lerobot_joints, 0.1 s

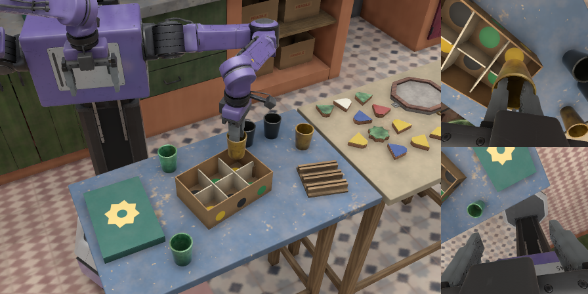R joints 148 9 73 90 113 107 -143, 356 50 346, 0 0 -100, 0 -100 0, 94. L joints 122 95 71 123 -39 -129 -46, 376 402 156, 0 0 -100, -85 53 0, 20. Torso joints 741. Base. Camera 1323 226 1010, -72 10 -68, 15 99 -1
{"right_j1.pos": 148.3, "right_j2.pos": 8.8, "right_j3.pos": 73.0, "right_j4.pos": 89.8, "right_j5.pos": 113.1, "right_j6.pos": 107.1, "right_j7.pos": -143.2, "right_grip.pos": 100, "left_j1.pos": 122.5, "left_j2.pos": 94.8, "left_j3.pos": 70.8, "left_j4.pos": 123.5, "left_j5.pos": -38.8, "left_j6.pos": -128.7, "left_j7.pos": -46.1, "left_grip.pos": 22, "t1.pos": 741.0, "forward.pos": 0.0, "left.pos": 0.0, "turn_left.pos": 0.0}

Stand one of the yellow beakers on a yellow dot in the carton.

{"right_j1.pos": 148.3, "right_j2.pos": 8.8, "right_j3.pos": 73.0, "right_j4.pos": 89.8, "right_j5.pos": 113.1, "right_j6.pos": 107.1, "right_j7.pos": -143.2, "right_grip.pos": 100, "left_j1.pos": 120.6, "left_j2.pos": 96.1, "left_j3.pos": 66.9, "left_j4.pos": 124.7, "left_j5.pos": -46.7, "left_j6.pos": -121.4, "left_j7.pos": -50.9, "left_grip.pos": 23, "t1.pos": 741.1, "forward.pos": -0.1, "left.pos": 0.0, "turn_left.pos": 0.0}
